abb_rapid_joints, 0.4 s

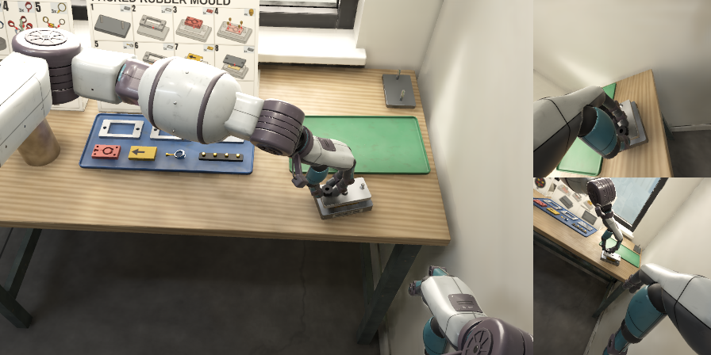R joints 92 12 -65 82 78 -71 -21, 738 199 176, 0 0 -100, 14 99 0, 119, tips 21 -14 152, 30 130 154, 6 130 155. L joints 27 75 -12 110 44 -62 51, 636 557 67, -1 2 -100, -94 -35 1, 15, tips 22 -41 152, 34 -77 154, 9 -77 154. Torso joints 471. Base. Camera 475 -55 916, 3 61 -79, 100 -4 1
T_ROB_R: MoveAbsJ [92.0,12.0,-64.6,81.6,78.2,-71.0,-21.3], vmax, fine, tool0;
T_ROB_R: g_MoveTo 119.0;
T_ROB_R: Set_thumb [21.3,-13.6,151.9];
T_ROB_R: Set_index [29.9,129.6,153.6];
T_ROB_R: Set_middle [5.8,130.3,154.5];
T_ROB_L: MoveAbsJ [26.6,74.8,-12.0,110.4,44.1,-62.3,51.1], vmax, fine, tool0;
T_ROB_L: g_MoveTo 15.3;
T_ROB_L: Set_thumb [22.1,-41.2,152.3];
T_ROB_L: Set_index [33.5,-77.2,154.0];
T_ROB_L: Set_middle [8.5,-76.6,153.6];
Set_torso [471.3];
Set_base [0.0,0.0,0.0];

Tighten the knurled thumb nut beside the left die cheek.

T_ROB_R: MoveAbsJ [92.1,12.1,-64.6,81.7,78.2,-71.1,-21.3], vmax, fine, tool0;
T_ROB_R: Set_thumb [21.2,-13.5,151.9];
T_ROB_R: Set_index [30.0,129.5,153.6];
T_ROB_R: Set_middle [5.7,130.2,154.5];
T_ROB_L: MoveAbsJ [29.5,83.0,-19.6,103.3,75.3,-41.2,7.7], vmax, fine, tool0;
T_ROB_L: g_MoveTo 0.5;
T_ROB_L: Set_thumb [22.0,-51.6,149.5];
T_ROB_L: Set_index [32.7,-70.7,152.3];
T_ROB_L: Set_middle [8.5,-70.4,151.8];
Set_base [0.1,-0.1,0.0];
